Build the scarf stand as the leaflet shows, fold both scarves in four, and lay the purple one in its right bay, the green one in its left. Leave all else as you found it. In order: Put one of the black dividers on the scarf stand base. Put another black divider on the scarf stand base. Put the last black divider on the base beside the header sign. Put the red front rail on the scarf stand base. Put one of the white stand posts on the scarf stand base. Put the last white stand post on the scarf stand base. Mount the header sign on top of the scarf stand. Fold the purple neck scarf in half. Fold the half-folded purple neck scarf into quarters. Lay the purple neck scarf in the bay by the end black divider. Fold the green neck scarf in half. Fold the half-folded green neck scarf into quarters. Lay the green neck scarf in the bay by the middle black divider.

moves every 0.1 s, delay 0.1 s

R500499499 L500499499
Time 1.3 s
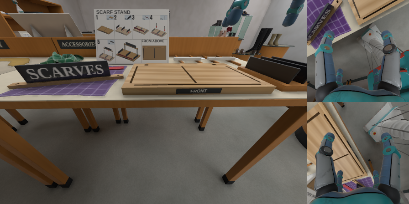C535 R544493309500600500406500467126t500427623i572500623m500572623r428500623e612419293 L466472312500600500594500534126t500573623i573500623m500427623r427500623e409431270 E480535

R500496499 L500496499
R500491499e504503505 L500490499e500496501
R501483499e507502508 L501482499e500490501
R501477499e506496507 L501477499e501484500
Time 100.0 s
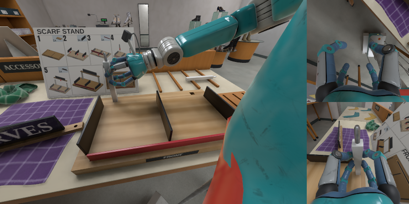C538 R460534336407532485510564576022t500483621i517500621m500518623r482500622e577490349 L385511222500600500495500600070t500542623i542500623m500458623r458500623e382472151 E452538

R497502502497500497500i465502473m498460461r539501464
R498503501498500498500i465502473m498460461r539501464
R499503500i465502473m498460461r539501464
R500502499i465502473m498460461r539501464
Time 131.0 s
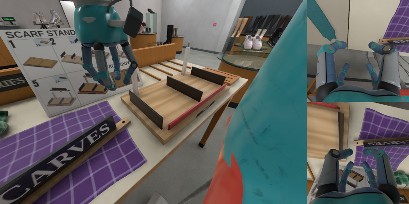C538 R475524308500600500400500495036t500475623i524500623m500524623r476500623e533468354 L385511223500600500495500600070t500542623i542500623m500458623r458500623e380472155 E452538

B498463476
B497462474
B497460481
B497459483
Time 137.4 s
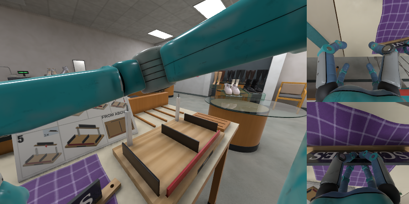C516 R444561271500600499401500484013t500487624i513500624m500514625r486500625e498495319 L385518232500600500506500600070t500542623i542500623m500458623r458500623e374479162 E458516

Rt500529477i463500464m500461464r540500463
Rt500530475i462500461m500460461r540500460
Rm500461461r539500461
Rt500528477
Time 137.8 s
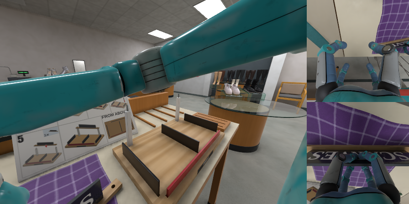C516 R445561271500600499401500484008t500490622i511500622m500511623r489500623e498495319 L385518232500600500506500600070t500542623i542500623m500458623r458500623e374479162 E458516

hold
hold
R501484499
R501468500
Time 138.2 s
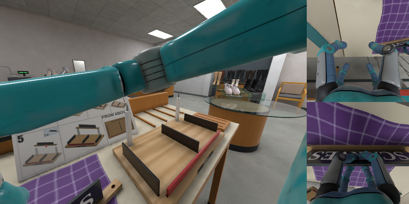C516 R445561271500600498401500484008t500490622i511500622m500511623r489500623e498495319 L385518232500600500506500600070t500542623i542500623m500458623r458500623e374479162 E458516

R501457502
R503453505
R505449508
R506446509e505468511
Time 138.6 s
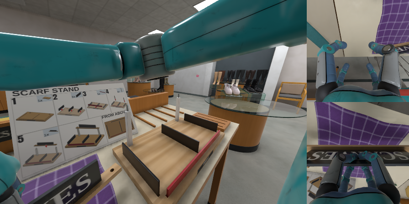C516 R445545272500600499401500484008t500490622i511500622m500511623r489500622e498487322 L385518232500600500506500600070t500542623i542500623m500458623r458500623e374479162 E458516

R507444510
R507444510
R507445511
R507447512
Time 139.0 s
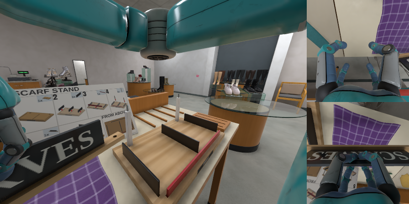C516 R448522276500600499401499483008t500490622i511500622m500511623r489500622e501473327 L384518232500600500506500600070t500542623i542500623m500458623r458500623e374479162 E458516

R511457519500501500500
R516470528500502500500
R521484538500503499500
R525494545500503499500
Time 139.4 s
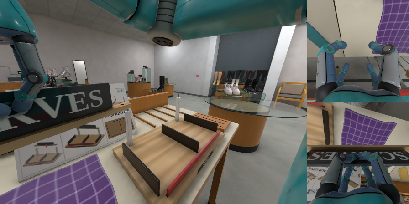C516 R452506283500600499401499484008t500490622i511500622m500511623r489500622e507464332 L385518232500600500506500600070t500542623i542500623m500458623r458500623e374479162 E458516

R526498548500504500500
R527498548500504500500
R527499548500503500500
R527499548501503500500
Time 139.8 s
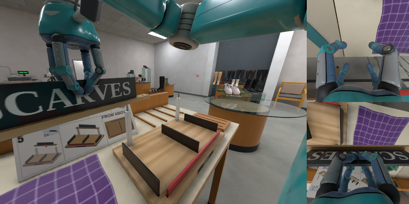C516 R462503303500600499401500489008t500490622i511500622m500511623r489500622e524465342 L385518232500600500506500600070t500542623i542500623m500458623r458500623e374479162 E458516

R527498548501504500500
R527498548500504500500e541498508
R527499549500504499500
R527499548501503499500
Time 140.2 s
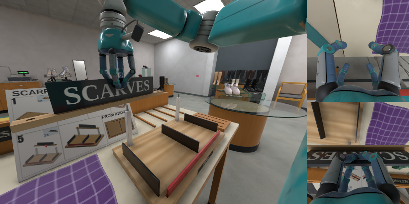C516 R474503327499600499400499495008t500490622i511500622m500511623r489500622e543466347 L385518232500600500506500600070t500542623i542500623m500458623r458500623e374479162 E458516

R527498548501503500500
R527498548501504500500i462500460
R527499547500504500500
R526499545500503500500
